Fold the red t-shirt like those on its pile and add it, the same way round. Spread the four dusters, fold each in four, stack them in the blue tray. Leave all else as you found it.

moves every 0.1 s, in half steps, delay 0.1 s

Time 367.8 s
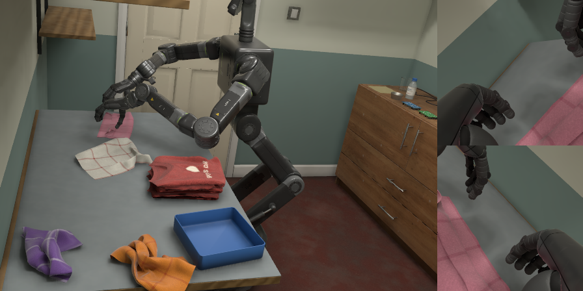C524 R408687736479597484423474442060t515509625i521584625m504584625r488585622l473587610e453641836 L411686692473596505594528482060t515491624i521416626m504416625r488415622l473413609e511665643

R494522494500502500500 L491518495
R498508499
L502498501
hold
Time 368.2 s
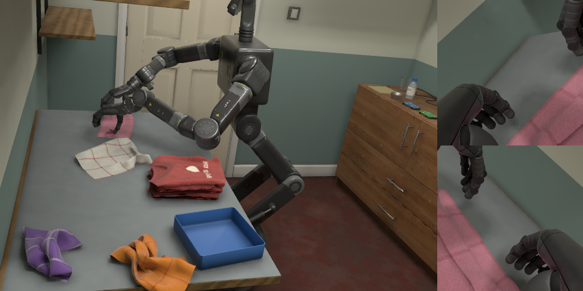C524 R407692735479596484421474444060t515509625i521584625m504584625r488585622l473587610e454644833 L409691691473596505594528482060t515491624i521416626m504416625r488415622l473413609e512666644

L502498501
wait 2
L501498503
hold
L501496503
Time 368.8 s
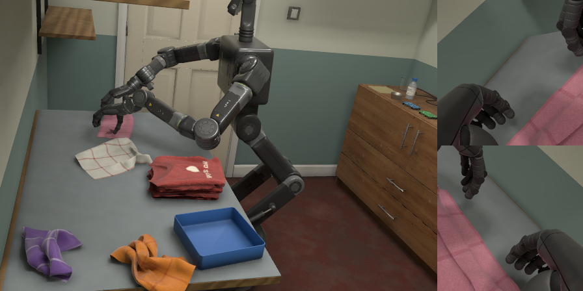C524 R407692735479596484421474444060t515509625i521584625m504584625r488585622l473587610e454644833 L409691691473596505594528482060t515491624i521416626m504416625r488415622l473413609e512666644

hold
hold
hold
R500498500 L500498504
L499500506
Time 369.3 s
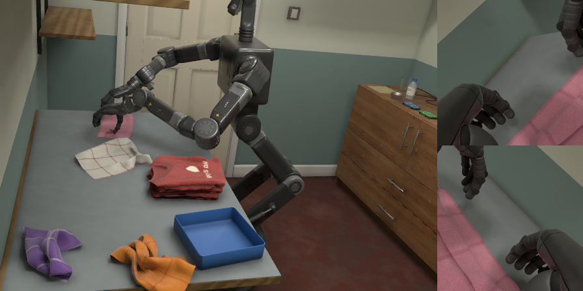C524 R407692735479596484421474444060t515509625i521584625m504584625r488585622l473587610e454644833 L409691691473596505594528482060t515491624i521416626m504416625r488415622l473413609e512666644

R497498501499500502500 L495500509
R496498500 L495500509
R496498500 L495500509
R496498500 L493500508
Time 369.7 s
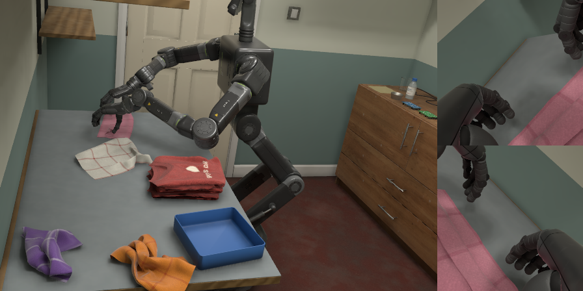C524 R406692735478596484422473444060t515509625i521584625m504584625r488585622l473587610e454645833 L408692693473596505594528482060t515491624i521416626m504416625r488415622l473413609e510666646

R496498500 L491498507
R496498500 L491496507
R494498499 L489496503
R493498500 L487496502
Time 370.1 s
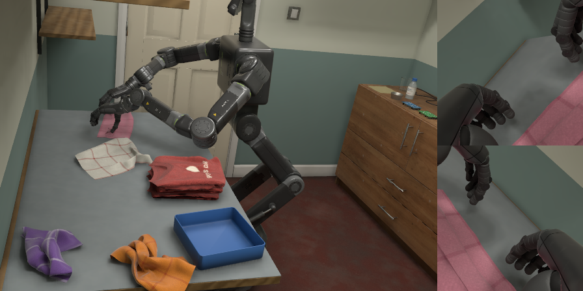C524 R404692734478596484422473444060t515509625i521584625m504584625r488585622l473587610e453644833 L405692694473596505594528482060t515491624i521416626m504416625r488415622l473413609e508666648

R493496500 L487496499
R491496499 L487494499
R489494498 L488492497
R489492498 L488490497
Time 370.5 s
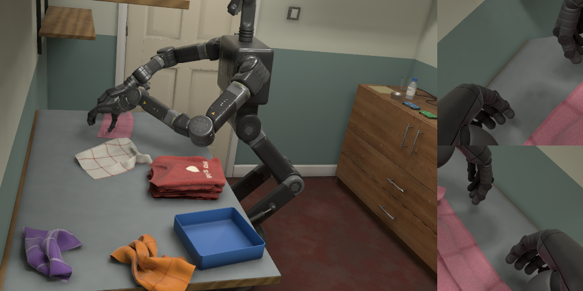C524 R403692734478596484422473444060t515509625i521584625m504584625r488585622l473587610e453644832 L402691694473596505594528482060t515491624i521416626m504416625r488415622l473413609e506666649

R489488498 L489492496
R489488498 L490490497
R487488499 L491492495
R488490500 L491494495
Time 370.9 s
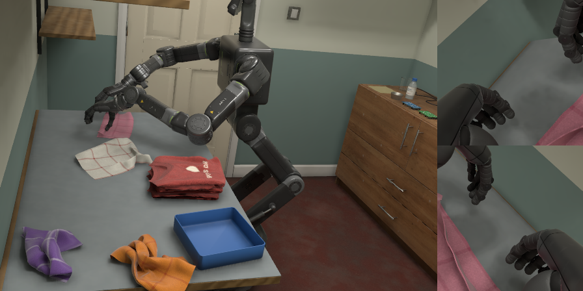C524 R399690734478596484422473444060t515509625i521584625m504584625r488585622l473587610e452643831 L400689693473596505594528482060t515491624i521416626m504416625r488415622l473413609e504664649

R488490500 L491494495
R489492498 L491496495
R488494497499500502500 L492496493
R488498497 L494498494
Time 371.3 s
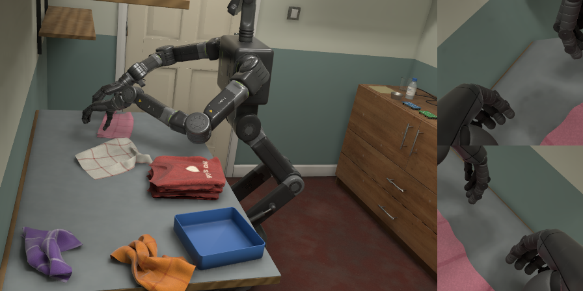C524 R397688734478596484422473444060t515509625i521584625m504584625r488585622l473587610e451642830 L398689692473596505594528482060t515491624i521416626m504416625r488415622l473413609e503663650

R488502500 L494500494
R488504500 L495502497
R491504499e495494492 L495502497
R494504499 L498504496
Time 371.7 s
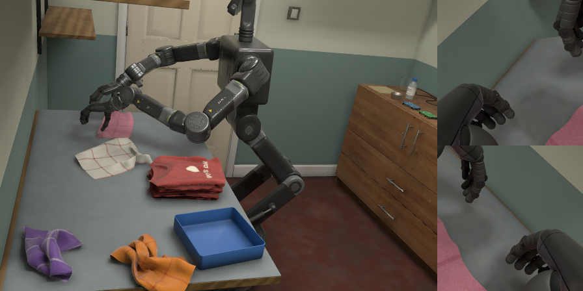C524 R394689733478596484422472444060t515509625i521584625m504584625r488585622l473587610e451642829 L396690691473596505594528482060t515491624i521416626m504416625r488415622l473413609e502663650

R495504501 L499506495
R496506500 L499506497
R497506501 L499506497
R497504501 L499504497
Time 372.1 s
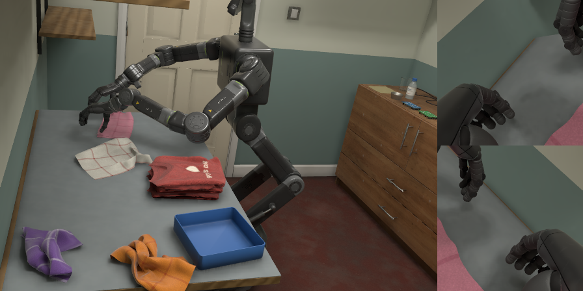C524 R393691733477596484422472444060t515509625i521584625m504584625r488585622l473587610e451642829 L395691690473596505594528482060t515491624i521416626m504416625r488415622l473413609e502663650

R499502502 L501502498
hold
hold
hold
R501484494
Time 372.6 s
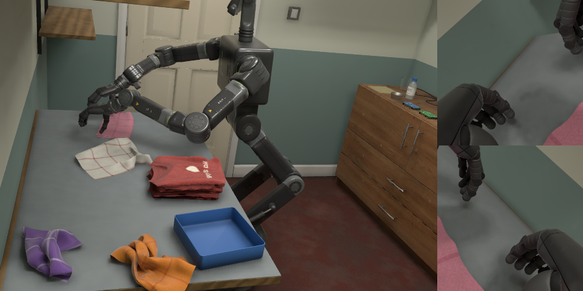C524 R392692733477596484422472444060t515509625i521584625m504584625r488585622l473587610e451642828 L395692690473596505594528482060t515491624i521416626m504416625r488415622l473413609e502663650

R502468489
R513454487502500501500
R523454488502502501500
R527464490500508500500
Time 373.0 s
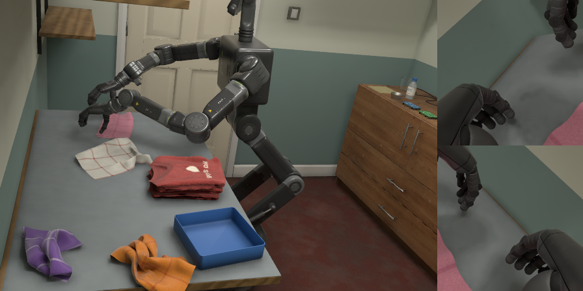C524 R394685731477596484422472444060t515509625i521584625m504584625r488585622l473587610e450640827 L395692690473596505594528482060t515491624i521416626m504416625r488415622l473413609e502663650

R525482496500516500500
R523494500500520500500
R521498501500522500500
R518498501500520500500
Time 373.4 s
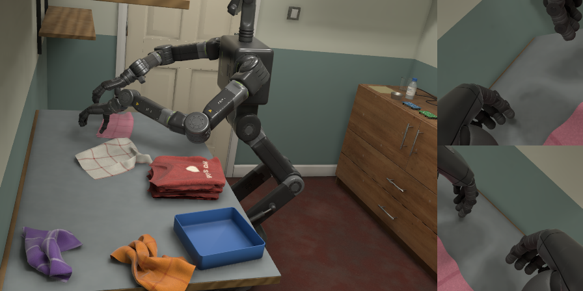C524 R398682731476596487416472453060t515509625i521584625m504584625r488585622l473587610e450640826 L395692690473596505594528482060t515491624i521416626m504416625r488415622l473413609e502663650

R515498502500516500500
hold
R503498502500504500500
R502498501e497492498
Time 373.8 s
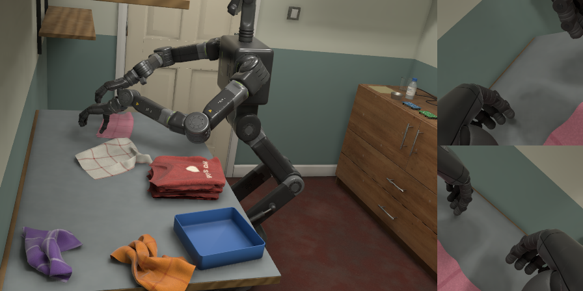C524 R400682731474596489412472462060t515509625i521584625m504584625r488585622l473587610e450642824 L395692690473596505594528482060t515491624i521416626m504416625r488415622l473413609e502663650

hold
hold
hold
R501500505 L500496500
R500506507 L500494500499500497500
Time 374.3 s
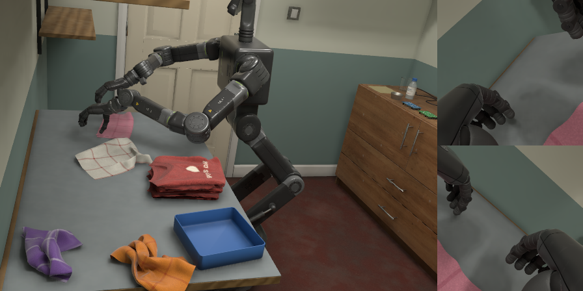C524 R400682731474596489412472462060t515509625i521584625m504584625r488585622l473587610e449641824 L395692690473596505594528482060t515491624i521416626m504416625r488415622l473413609e502663650

R499510509
R499510509 L502492501
R499512509 L502492501
R498512508 L500488500
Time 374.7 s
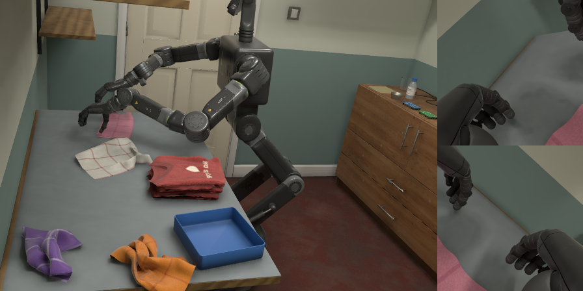C524 R400685733475596489412472462060t515509625i521584625m504584625r488585622l473587610e450642826 L395691690474596505595527482060t515491624i521416626m504416625r488415622l473413609e501663650

R497514510 L502488501
R496514511500498500500 L502486501
R496516511 L504486500
R494518510 L504484500
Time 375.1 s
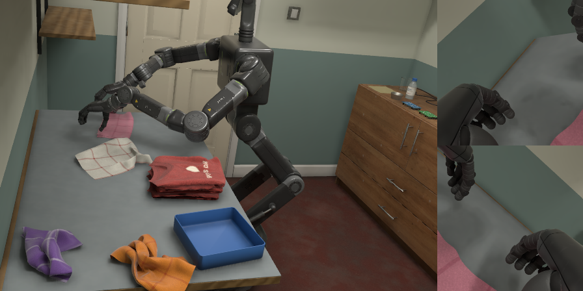C524 R399688735475596489412472461060t515509625i521584625m504584625r488585622l473587610e451644827 L395689690474596505595527482060t515491624i521416626m504416625r488415622l473413609e501662650

R495516509 L506482501
R492512509 L508480502
R487504513 L510482503
R485498517 L509486505
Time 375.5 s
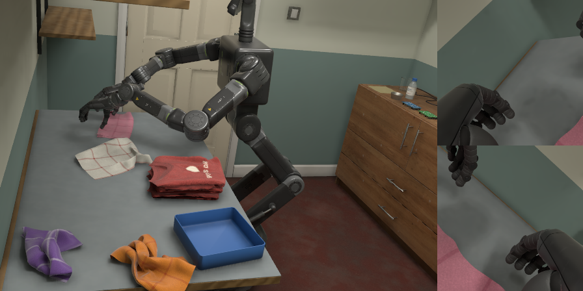C524 R397691736475596489412473461060t515509625i521584625m504584625r488585622l473587610e452645828 L396686690474596505595527482060t515491624i521416626m504416625r488415622l473413609e501661649

R483496518 L509488505
R483496518 L510488506500502500500
R482496515 L512490507499506497500
R482494515 L512490507499508497500
